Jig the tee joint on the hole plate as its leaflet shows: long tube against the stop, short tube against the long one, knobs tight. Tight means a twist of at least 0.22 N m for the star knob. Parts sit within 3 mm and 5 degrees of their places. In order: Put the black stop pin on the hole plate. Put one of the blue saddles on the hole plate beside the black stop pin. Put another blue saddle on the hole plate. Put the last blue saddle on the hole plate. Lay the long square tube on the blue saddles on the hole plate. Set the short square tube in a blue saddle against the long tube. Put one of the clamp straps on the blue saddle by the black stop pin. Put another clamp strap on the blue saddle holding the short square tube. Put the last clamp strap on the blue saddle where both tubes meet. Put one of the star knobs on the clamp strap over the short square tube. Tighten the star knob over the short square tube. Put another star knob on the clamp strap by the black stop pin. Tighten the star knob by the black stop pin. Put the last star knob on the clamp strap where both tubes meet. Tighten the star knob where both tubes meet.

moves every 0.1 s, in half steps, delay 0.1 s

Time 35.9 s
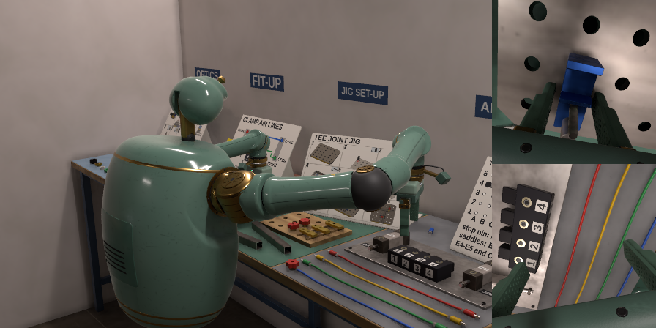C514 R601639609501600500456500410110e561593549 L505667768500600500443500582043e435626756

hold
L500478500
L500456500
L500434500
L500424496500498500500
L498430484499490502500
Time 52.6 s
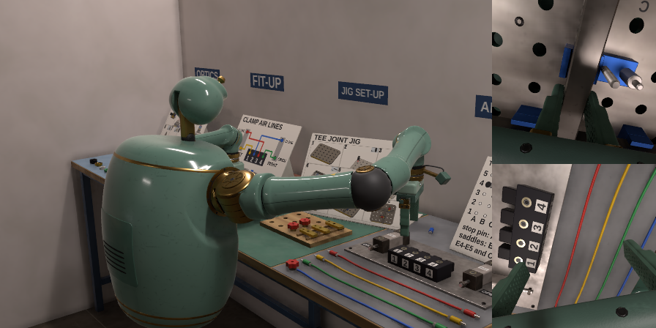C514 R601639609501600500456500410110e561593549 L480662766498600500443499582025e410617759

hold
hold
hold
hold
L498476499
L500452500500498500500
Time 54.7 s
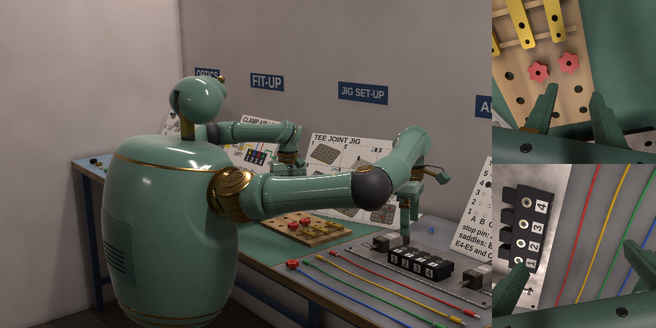C514 R601639609501600500456500410110e561593549 L533650706499600501403500474038e471599742

L564552429499448497500
L540558456501462498500
L516552481501474498500
L503530497
L499510502499496497500
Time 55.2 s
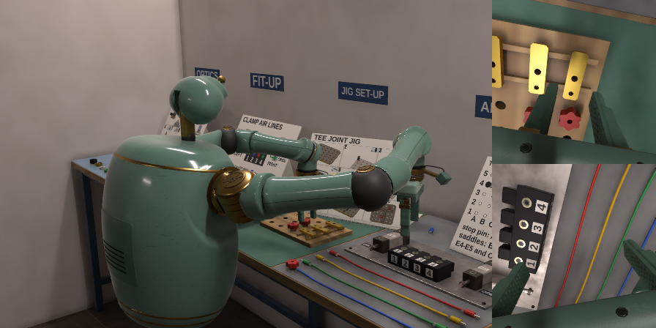C514 R601639609501600500456500410110e561593549 L542663696500600501416501446038e481603732

L500500500
hold
hold
hold
L498518499
L498538499
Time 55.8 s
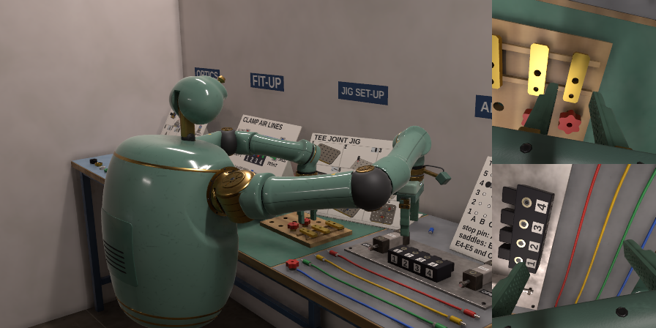C514 R601639609501600500456500410110e561593549 L543664696501600501416501446038e480605732

L498548499
L498542499
L498528499
L500512500
L500504500
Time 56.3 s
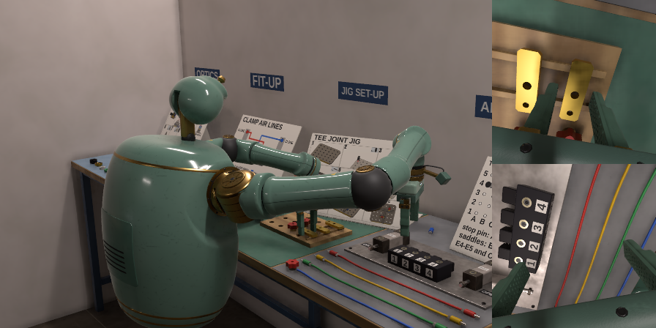C514 R601639609501600500456500410110e561593549 L543673696501600501416501446038e480610732

hold
hold
L498498499499500502462
hold
hold
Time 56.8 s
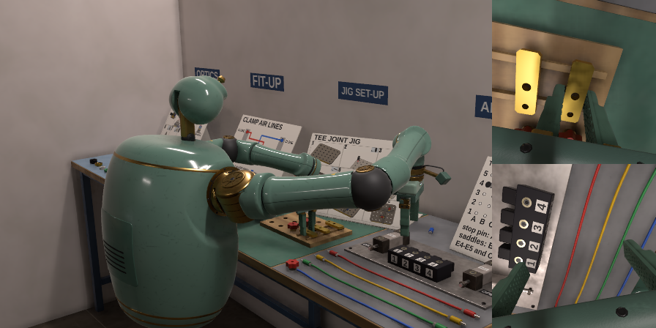C514 R601639609501600500456500410110e561593549 L542673696500600501416500446022e481611732

hold
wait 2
L498478499500502500500
L497452503500508500500
L489422515501520498500
L480406533500532500500
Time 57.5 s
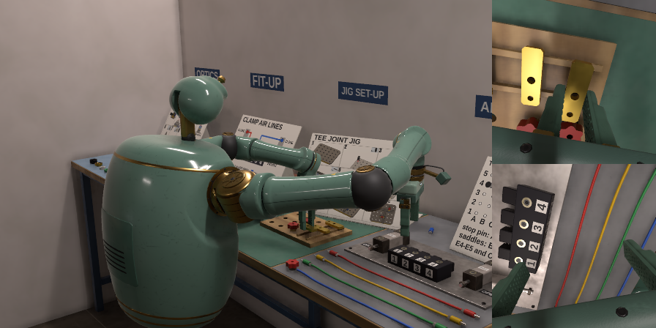C514 R601639609501600500456500410110e561593549 L542664697500600501412501452022e479606734

L466414562500540500500
L454432585500542500500
L447458599500542500500
L442476606499542502500
L441488608501542503500
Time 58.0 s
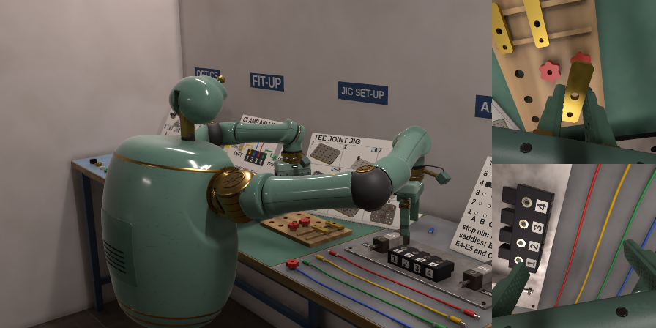C514 R601639609501600500456500410110e561593549 L530649719501600500401501487022e463600747

L440492609502542501500
L440496609502542501500
L439496611502542501500
L439496611500542500500
L441496608500542500500
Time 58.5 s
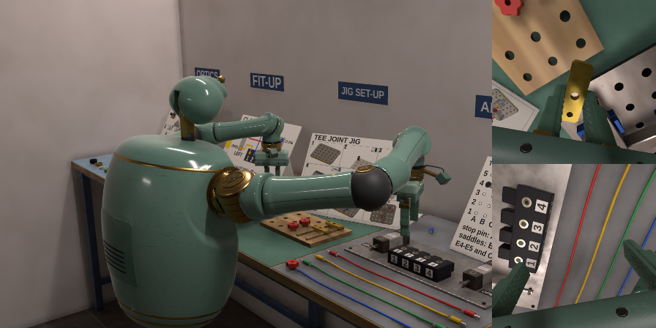C514 R601639609501600500456500410110e561593549 L514648747501600500403501525022e443605757

L441496608502542501500e442524515
L441494608502540501500
L440496609502540501500
L440496609502542501500
L441496608502542501500
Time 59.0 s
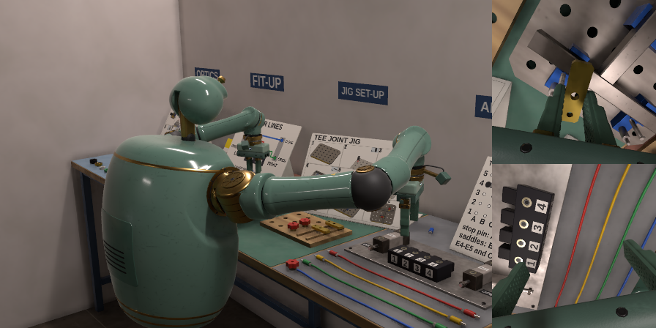C514 R601639609501600500456500410110e561593549 L498647776500600500420500560022e430610760

L441494608502542501500
L442496604501540498500
L449502594501536498500
L468520558502522501500
L490534520
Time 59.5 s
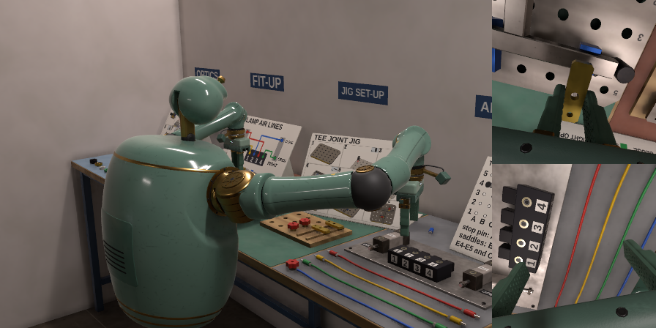C514 R600639609501600500456500410110e561593549 L485648800501600499443501582022e428613760

L500526500
L501508498
hold
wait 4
L501498498
hold
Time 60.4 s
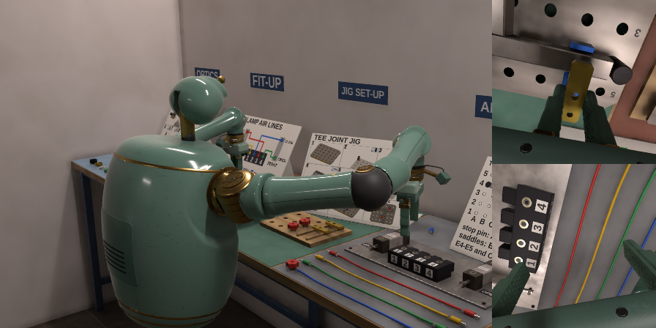C514 R601639609501600500456500410110e561593549 L485651800500600500443500582022e427615760

hold
hold
L496502498
L494504498
L496506498
L499504497
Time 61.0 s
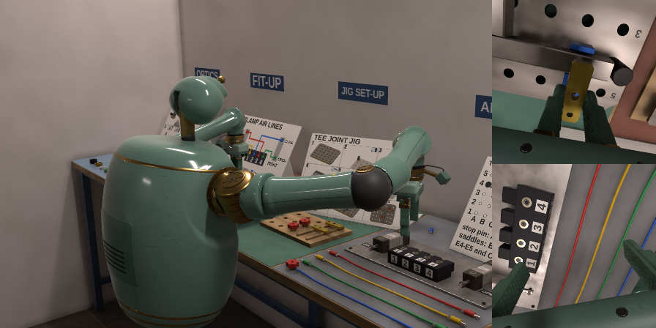C514 R601639609501600500456500410110e561593549 L485652799500600500443500582022e427615760

L499508497
L498508499
L498506499
hold
hold
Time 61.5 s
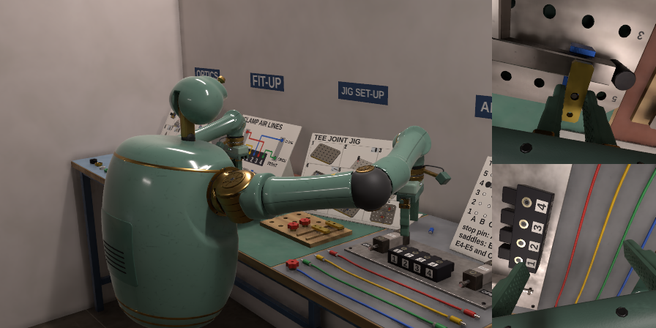C514 R601639609501600500456500410110e561593549 L485654799500600500443500582022e426616760

hold
L498506499
L498514499
L498516499
L498510499
hold
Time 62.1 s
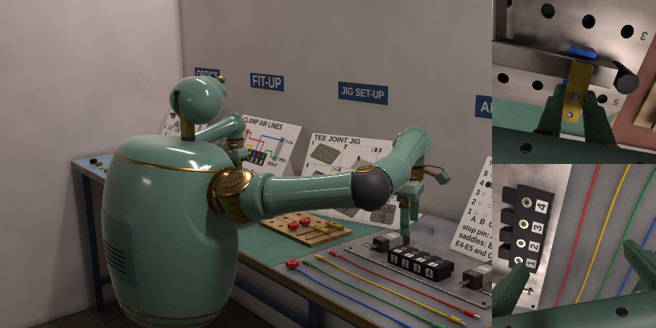C514 R601639609501600500456500410110e561593549 L485657799500600500443500582022e426618760

L499502497500502500513
hold
L500500500500500500500
hold
hold
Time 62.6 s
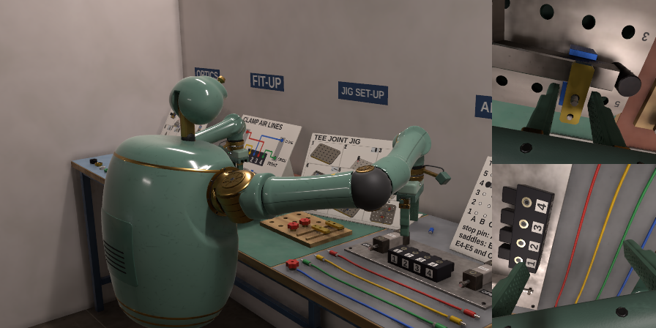C514 R601639609501600500456500410110e561593549 L485657799500600500443500582035e426618759

hold
L498476499
L499452497
L503436493500496500500
L513434479500492500500
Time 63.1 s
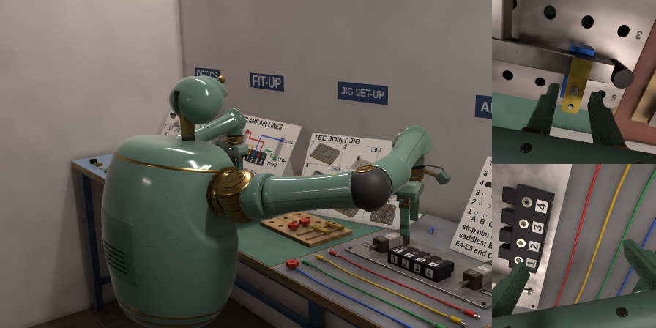C514 R601639609501600500456500410110e561593549 L485651799500600500443500582035e426616760

L536458448500478500500
L558488416500464500500
L568504398500456500500
L569506394500454500500
L571506395498454499500
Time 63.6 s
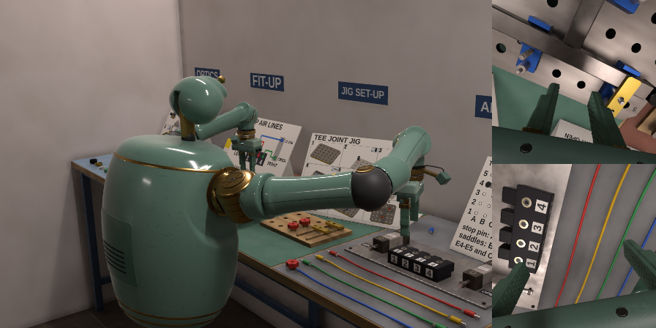C514 R601639609501600500456500410110e561593549 L497645781500600502423499563035e430610760

L571508395498454499500
L570506397498454499500
L571506395498454499503
L571506395498454499500
L571506395498454499500
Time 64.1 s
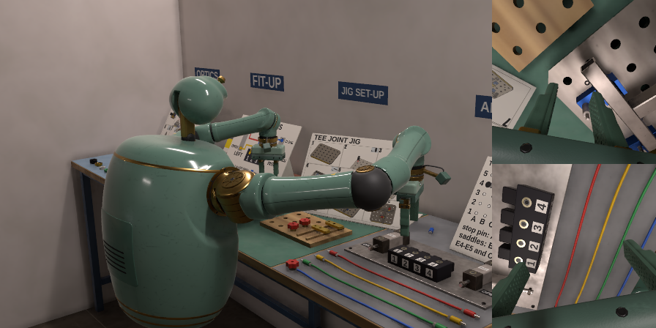C514 R601639609501600500456500410110e561593549 L519647751500600501402500522038e448605756

L570504397500456500500
L570504397500456500500
L570506397498454499500
L570506397499454497500
L570508397501456498500
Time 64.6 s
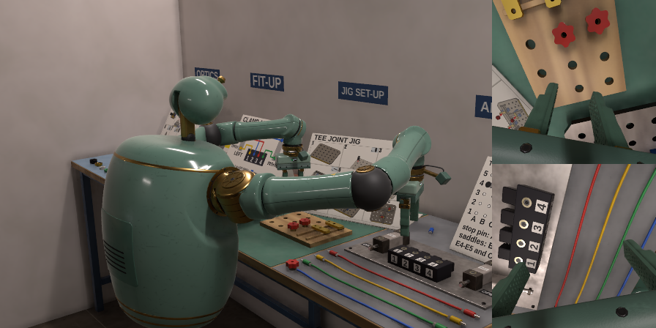C514 R601639609501600500456500410110e561593549 L538649724500600501402500481038e469601744

L568516398501456498500
L561538408499456497500
L550556425499458497500
L532560455498468499500
L514550482498480499500
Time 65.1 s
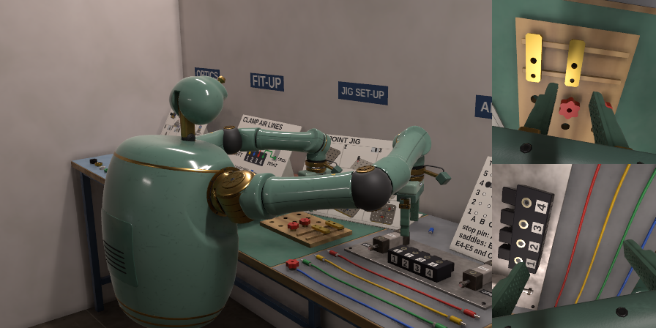C514 R601639609501600500456500410110e561593549 L552658704500600501414500448038e483602729

L502530496501490498500
hold
hold
L500500500
L499504502
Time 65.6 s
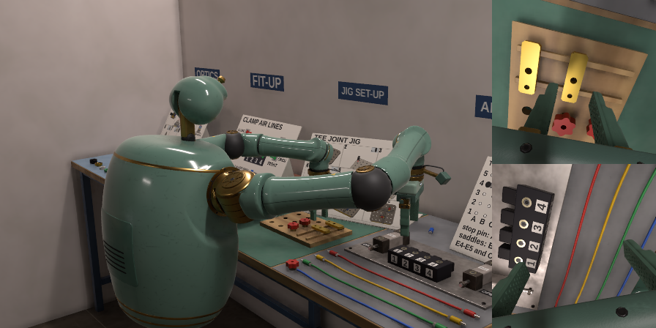C514 R601639609501600500456500410110e561593549 L553663703500600502418501443038e485606727

L501518503498500499500
L502534501
L500544500
L500542500
L500526500
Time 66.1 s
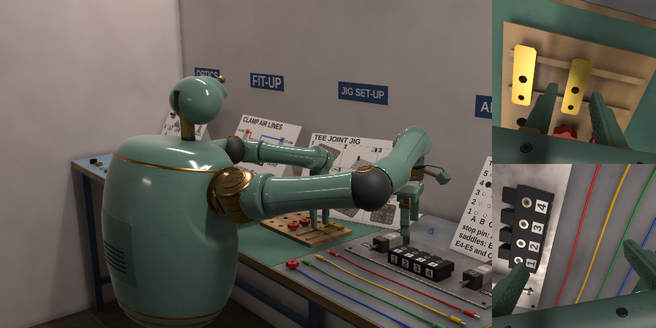C514 R601639609501600500456500410110e561593549 L553672703500600501418501443038e485611726

L498512499
hold
hold
hold
L500500500500500500462
hold
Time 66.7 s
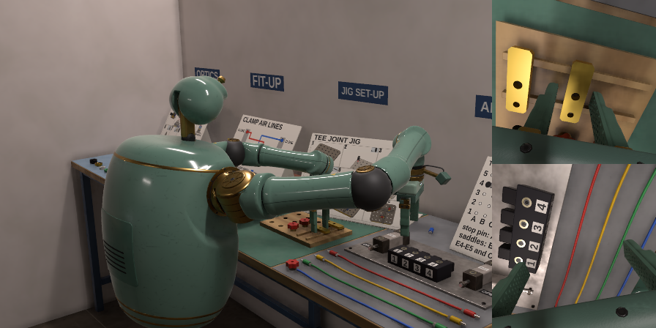C514 R601639609501600500456500410110e561593549 L553673703500600501418501443030e485612726

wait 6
L497500501
hold
hold
L498500499
hold
L498496499
L498478499
L497454503
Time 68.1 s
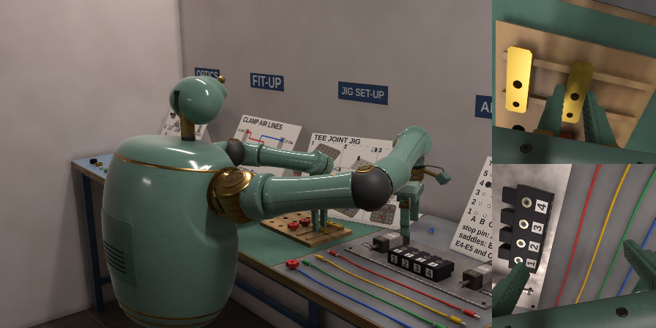C514 R601639609501600500456500410110e561593549 L553672703500600501418501443022e485611727

L487426510
L472410521
L448414537
L428432555
L414458567
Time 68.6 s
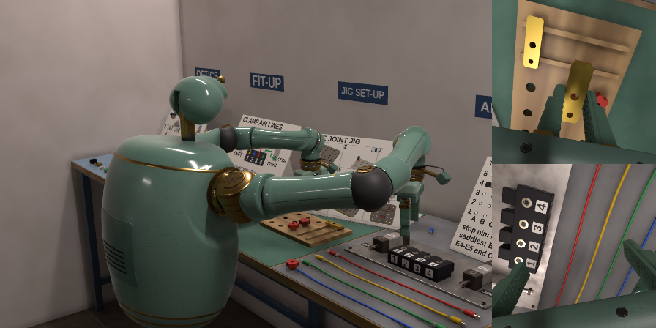C514 R601639609500600500456500410110e561593549 L543653711501600501418502443022e475599737

L407478570498500504500
L403490573
L403496573
L403500573
L403500573
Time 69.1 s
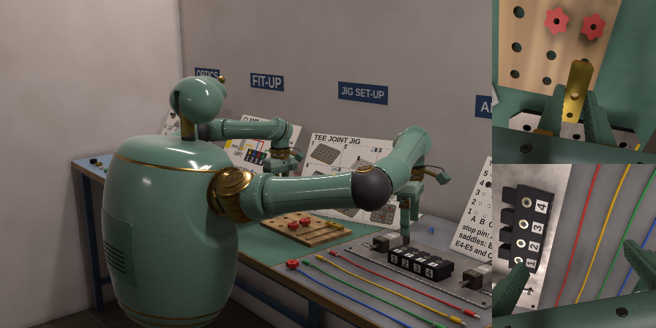C514 R601639609500600500456500410110e561593549 L521650727501600500418501443022e456598751

L403498573
L403498573
L403500573
L403500573
L403500573
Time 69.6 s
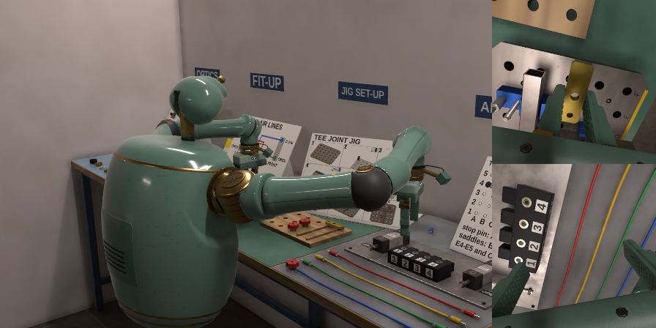C514 R601639609501600500456500410110e561593549 L494650748500600500418500443022e422600760

L403500573
L407500570
L413500566
L434506551
L459510533
